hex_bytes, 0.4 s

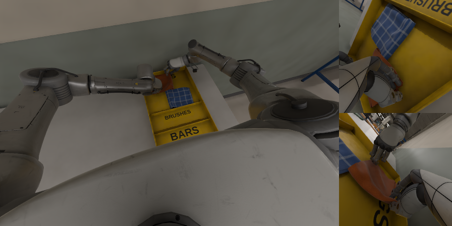R -8 626 625, -43 89 15, -88 -38 -28, 0, tips 17 43 133, 26 59 135, 6 58 134, -11 47 60. L -123 633 471, -49 85 21, -85 -42 -31, 13, tips 16 -36 134, 26 -65 136, 7 -65 135, -11 -43 71. Base. Camera 1462, 0 90 43, 100 0 0

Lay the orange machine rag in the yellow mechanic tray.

8067C17D8800800800AEB7D469C83C81191A81B8119118278017DA885800800800800800800DB08008008008027F4806800800800800800800800800800
